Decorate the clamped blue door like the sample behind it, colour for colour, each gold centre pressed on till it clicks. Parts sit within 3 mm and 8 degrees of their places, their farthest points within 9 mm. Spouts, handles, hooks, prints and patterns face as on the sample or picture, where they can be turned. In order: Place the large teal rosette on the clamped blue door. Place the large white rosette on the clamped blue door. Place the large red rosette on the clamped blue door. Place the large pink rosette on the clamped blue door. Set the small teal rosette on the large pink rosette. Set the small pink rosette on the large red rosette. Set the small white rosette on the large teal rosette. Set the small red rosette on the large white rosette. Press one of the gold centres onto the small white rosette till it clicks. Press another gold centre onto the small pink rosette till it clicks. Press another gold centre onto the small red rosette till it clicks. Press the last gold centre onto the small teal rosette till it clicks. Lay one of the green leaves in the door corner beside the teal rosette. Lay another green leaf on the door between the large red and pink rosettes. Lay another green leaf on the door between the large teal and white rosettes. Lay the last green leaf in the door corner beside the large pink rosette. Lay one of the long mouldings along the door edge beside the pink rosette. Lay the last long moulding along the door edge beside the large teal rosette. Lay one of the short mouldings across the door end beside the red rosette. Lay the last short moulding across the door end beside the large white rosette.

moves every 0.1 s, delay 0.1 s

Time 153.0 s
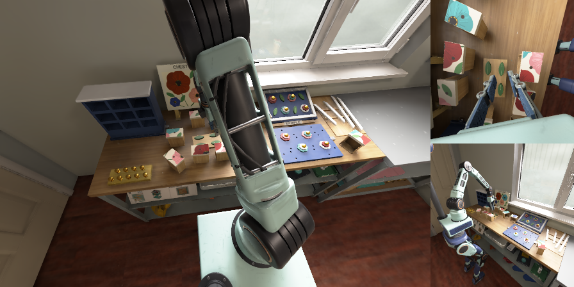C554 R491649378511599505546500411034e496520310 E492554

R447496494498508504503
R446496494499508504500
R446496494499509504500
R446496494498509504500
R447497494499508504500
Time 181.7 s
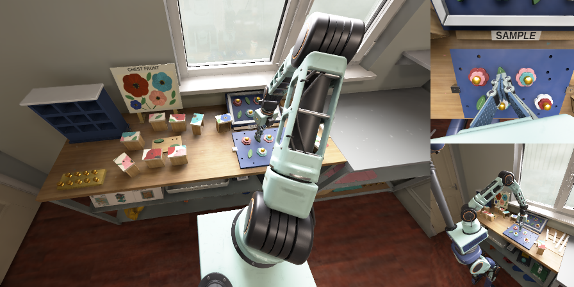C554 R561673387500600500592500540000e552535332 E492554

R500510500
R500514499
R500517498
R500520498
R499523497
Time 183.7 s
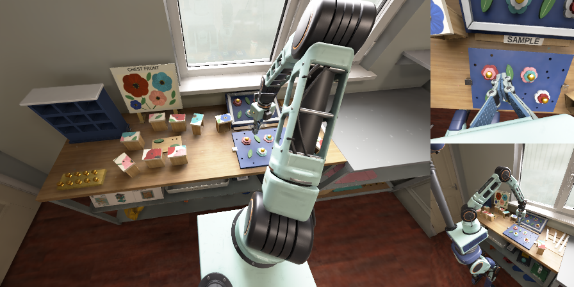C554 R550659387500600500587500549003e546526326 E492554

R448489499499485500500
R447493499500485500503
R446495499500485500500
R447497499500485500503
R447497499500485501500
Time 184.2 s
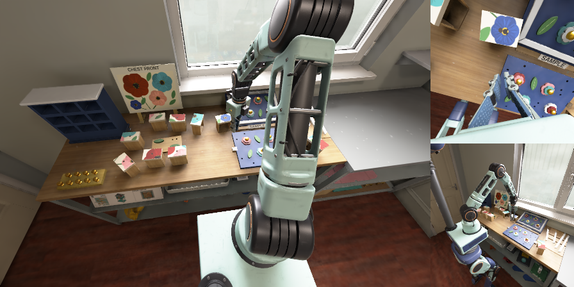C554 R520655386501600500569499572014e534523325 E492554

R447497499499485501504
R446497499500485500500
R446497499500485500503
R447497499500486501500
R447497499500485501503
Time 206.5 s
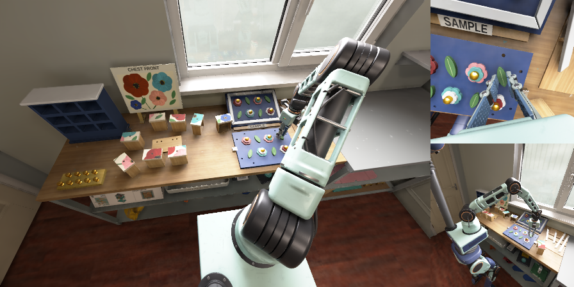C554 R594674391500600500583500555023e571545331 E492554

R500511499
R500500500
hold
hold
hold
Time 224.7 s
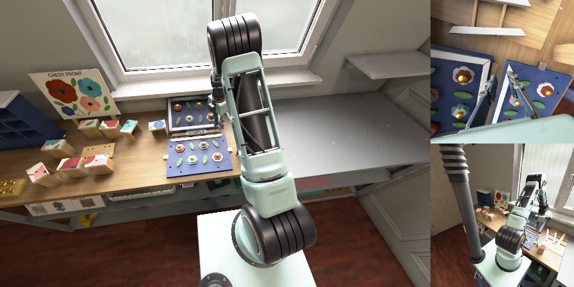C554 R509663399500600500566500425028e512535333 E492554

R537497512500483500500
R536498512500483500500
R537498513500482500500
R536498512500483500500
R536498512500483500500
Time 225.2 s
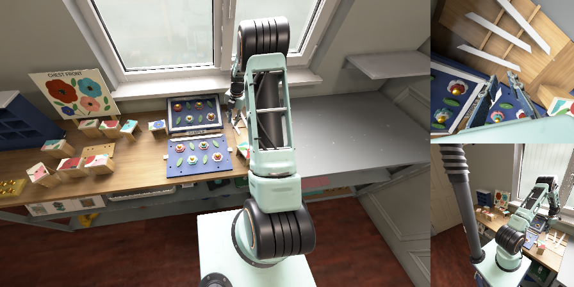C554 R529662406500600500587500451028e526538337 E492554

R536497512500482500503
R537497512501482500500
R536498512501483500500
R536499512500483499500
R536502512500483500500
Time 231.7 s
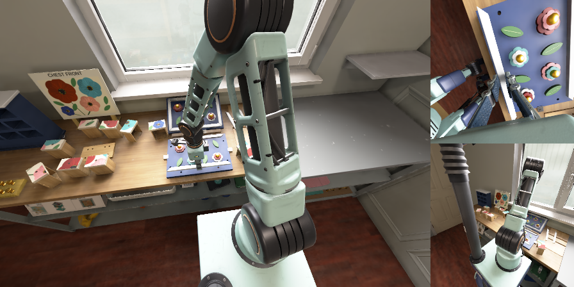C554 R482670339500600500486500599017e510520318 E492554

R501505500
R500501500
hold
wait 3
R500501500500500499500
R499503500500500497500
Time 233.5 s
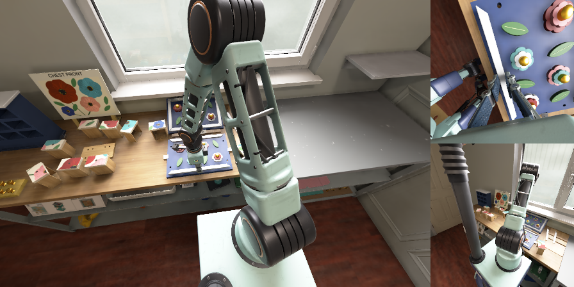C554 R481676339503600501486500599017e504523319 E492554

hold
hold
hold
R500500501500500500510
R500500501500500500508
hold
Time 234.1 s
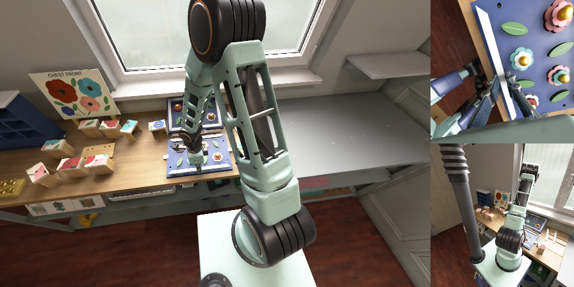C554 R481676339503600501486500599025e504523319 E492554

hold
hold
R500493500
R501482501500501500500
R507476511500506500500
R514475523499512500500
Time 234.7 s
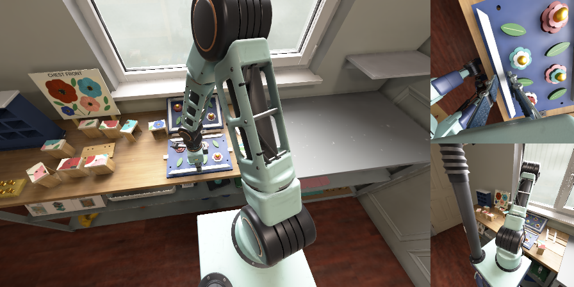C554 R482671340503600501487499599025e509519317 E492554

R519482532499515500500
R521491537500517500503
R522497537500518500500
R523497537500518500500
R523497537501518501500
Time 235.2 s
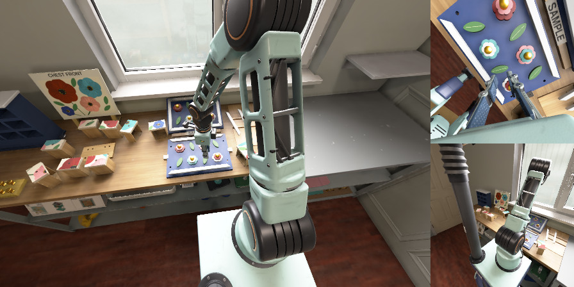C554 R493664358502600499519500598028e520520321 E492554

R522497537501518501500
R522497537500518500500
R522497537500518500500
R522497537501518500500
R523497537501518500503
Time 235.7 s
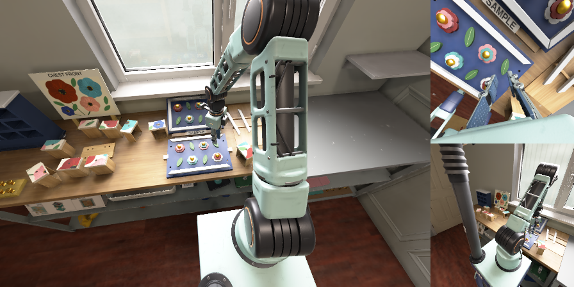C554 R505662379501600499551501586028e527526327 E492554

R522498537501518500500
R522498537501518500500
R521497537501518500500
R521497536501518500500
R522498537501518500500
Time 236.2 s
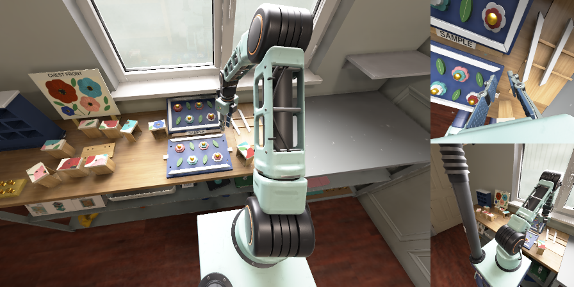C554 R517660399501600499577500564031e530534335 E492554

R523499537501518500500
R521506535501517500500
R518516531501515500500
R512522521501510500500
R505521509
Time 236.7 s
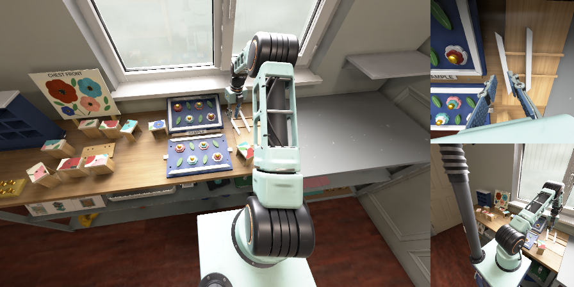C554 R528665417500600499593500537031e532550344 E492554

R501514501
R500507500
hold
hold
R500500500
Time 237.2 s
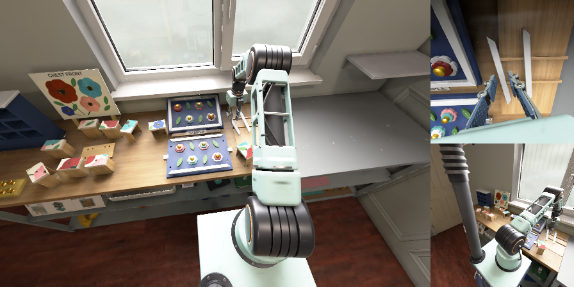C554 R528670418500600500593500535031e532552345 E492554

hold
hold
R499505499
R498510499
R499512499
R500509500
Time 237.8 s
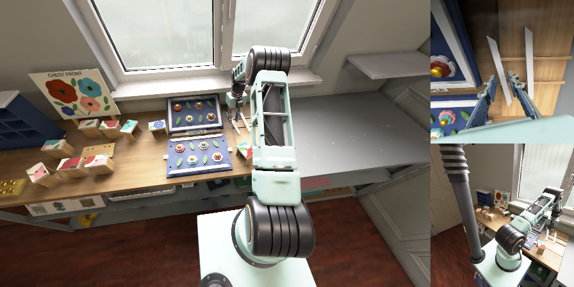C554 R528673418500600500593500536031e532554346 E492554

R500506500
hold
hold
R500500500500501500478
hold
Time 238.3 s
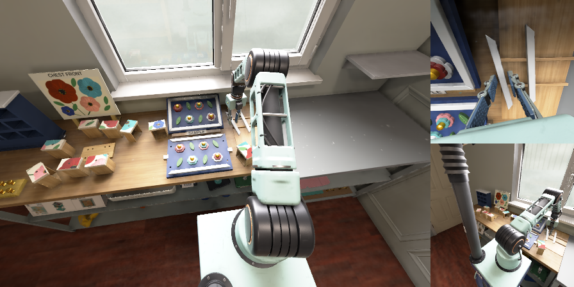C554 R528675418500600500594500535028e532555346 E492554

hold
hold
hold
hold
R500488500
R500475500
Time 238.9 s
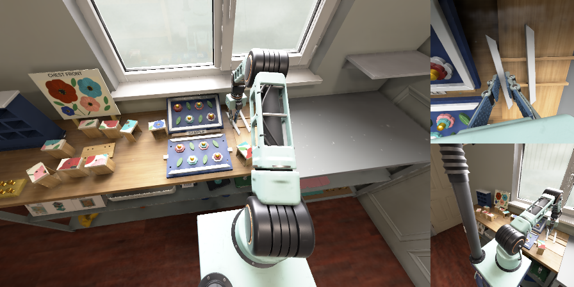C554 R528675418500600500594500535017e532553346 E492554

R500460499
R499452499
R497447498
R492451494
R478468485499501500500
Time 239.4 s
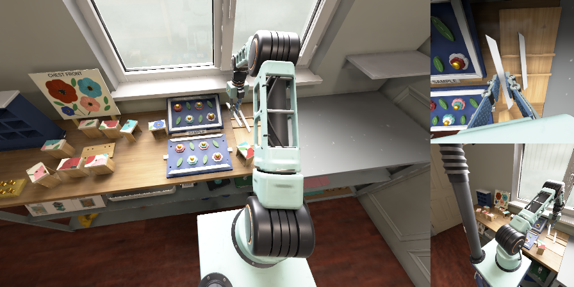C554 R527651417500600500594500535017e531539338 E492554

R463488475499503499500
R456501471500503499500
R455506469500503500500
R456509469499504501500
R456509470499504500500
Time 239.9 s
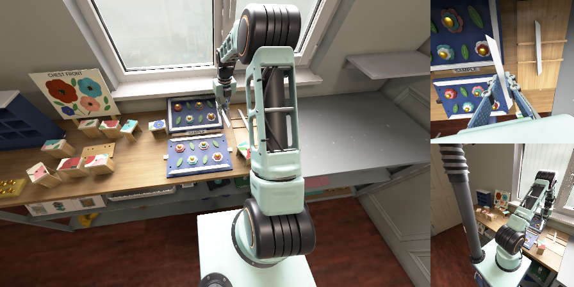C554 R506647403501600500595499530017e520529330 E492554

R455509470499503500500
R455508469500503500500
R456508470500503501500
R455508470500503501500
R455509470499503500500
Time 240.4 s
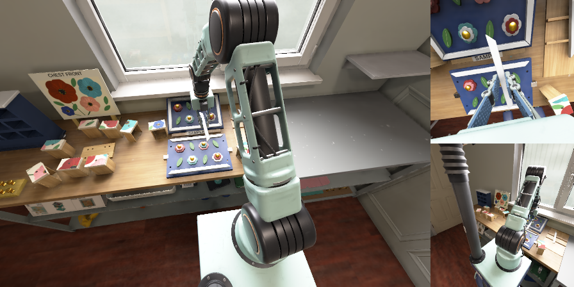C554 R482651386501600500597499524017e507526323 E492554

R455509469499503500500
R456508469500503501500
R457508470500504501500
R456509470500504500500
R457512470500503500500
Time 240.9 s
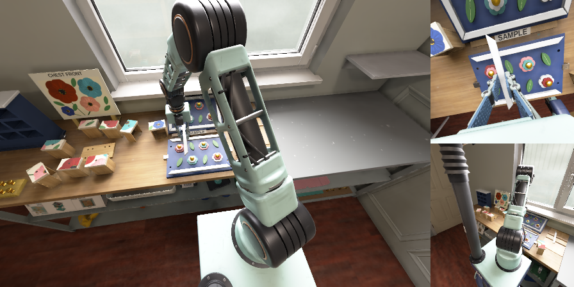C554 R457656369501600500599499517017e493527317 E492554

R462520474500502501500
R469528479500502501500
R482528489
R494522496
R501513500
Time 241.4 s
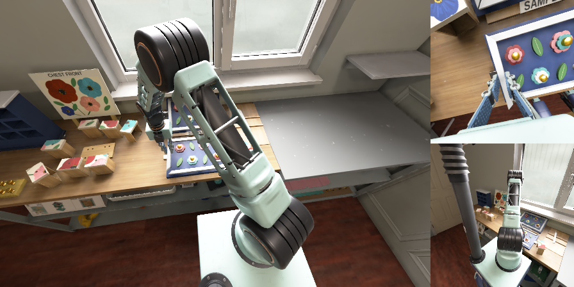C554 R442668358501600500599499513017e482534316 E492554

R501506500
hold
hold
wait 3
R500501501499500500500
R499501501497500499500
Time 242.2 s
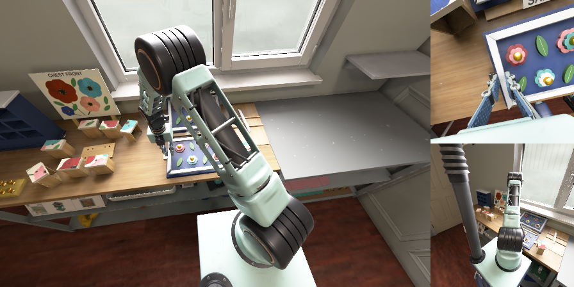C554 R442671358500600500599500514017e482535317 E492554

R499502500497500499500
R499502500497500500500
R500503500
R500504501499500500500
R500505500
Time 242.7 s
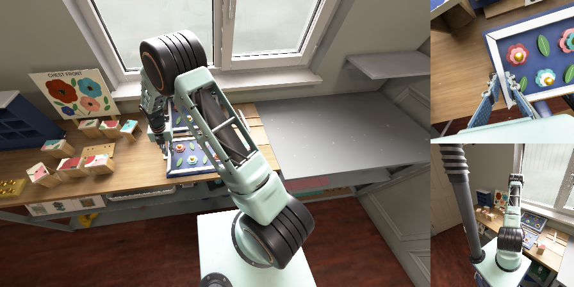C554 R441672358501600495599500514017e482538320 E492554

R501505500
R502506500
R501508500
R501509500
R501508500
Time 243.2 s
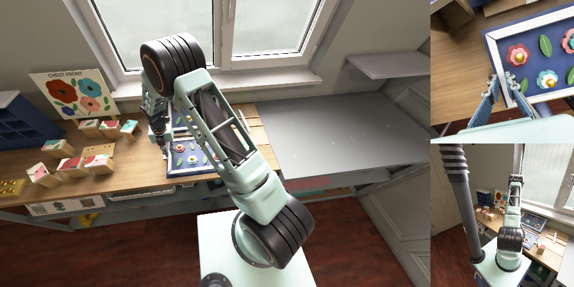C554 R441675359501600495599500514017e481539321 E492554

R501508500
R502510499
R500501500
hold
hold
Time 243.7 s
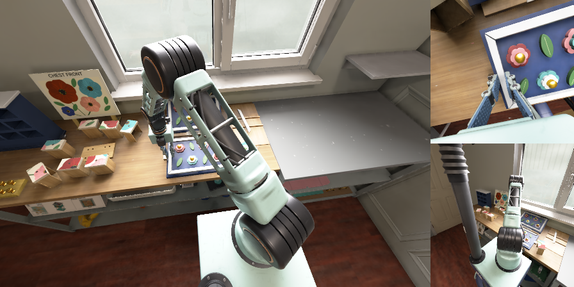C554 R441675358501600495599500514017e482539320 E492554

hold
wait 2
R501500501500500500510
R501500500500500500508
hold
R499500500
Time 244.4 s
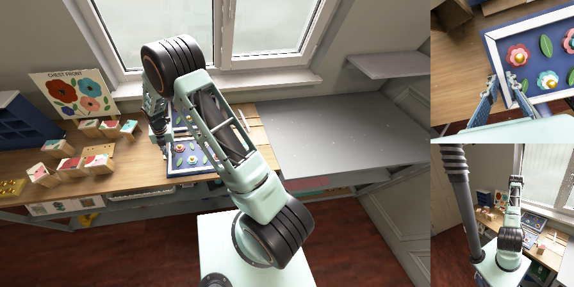C554 R442675358501600495599500514025e482539320 E492554

R499496501
R501486501
R506475503
R517468510
R529469518
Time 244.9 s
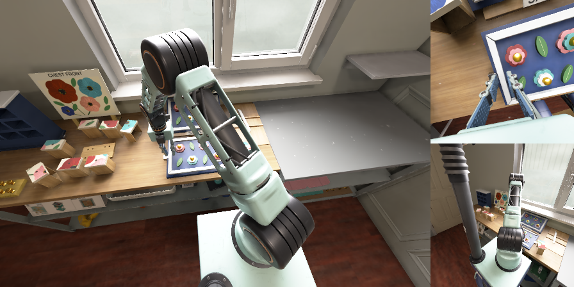C554 R443668360501600495599500514025e486533319 E492554

R539478524500499500500
R543488527500498500503
R545495527500498499503
R546498528
R546499529501498500500
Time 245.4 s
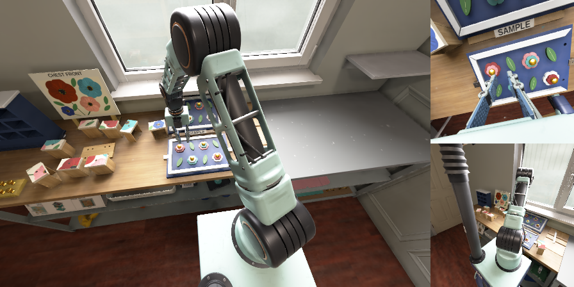C554 R466659373501600496599500516028e500529323 E492554

R545500529
R546501529501499500500
R545501528501498500500
R545500528
R546500528501499499500
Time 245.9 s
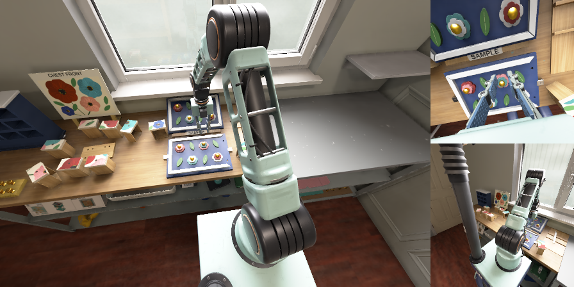C554 R491659389500600497598500519028e514531330 E492554

R546500528501499499500
R546500528501498500503
R545501528501498500503
R545501529
R545500529501499500500
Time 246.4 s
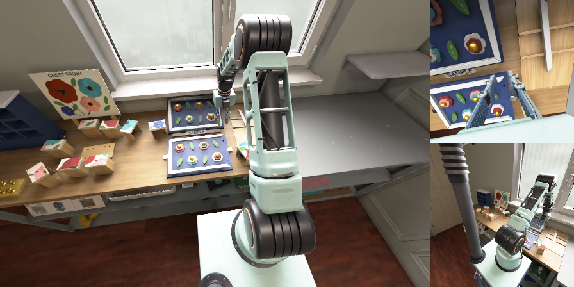C554 R516659405501600498598500522031e526538337 E492554

R546500528501498500500
R545501528
R544506527501499500500
R540515525501499500500
R531522519501499500500
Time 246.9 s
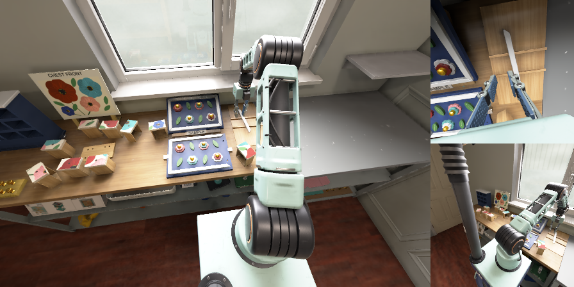C554 R541661421500600498597500524031e539552345 E492554

R515523510
R503518503
R500510500501500499500
R500504500
hold
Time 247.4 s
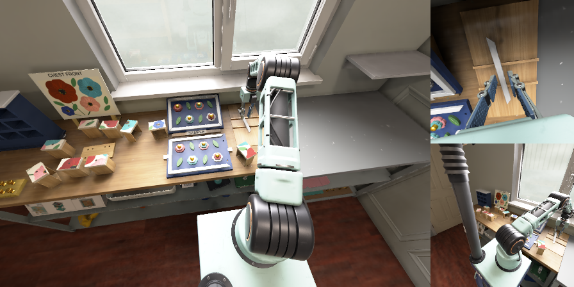C554 R547670424500600499597500525031e541559347 E492554

hold
R500500500
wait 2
R498505499
R497510498501499500500
R498512498
